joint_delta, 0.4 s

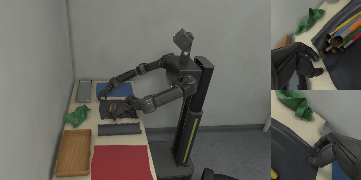R joints 47 37 -62 72 40 -43 41, 636 -221 13, 4 14 -99, 100 1 4, 22, tips 13 21 104, 17 57 105, 3 56 105, -10 56 102, -23 59 92. L joints 77 21 -115 96 31 -64 101, 518 31 18, 0 0 -100, -100 0 0, 27, tips 12 -19 104, 17 -59 105, 3 -59 105, -10 -60 102, -23 -62 92. Torso joints 737. Base. Camera 636 1297 1069, -16 -84 -52, -99 14 7

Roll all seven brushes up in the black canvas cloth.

R498498500496498503501490t500504500i500494500m500495500r500492500l500493500 L493474509480507491498501t500500500i500500500m500501500r500499500l500500500 B500500500
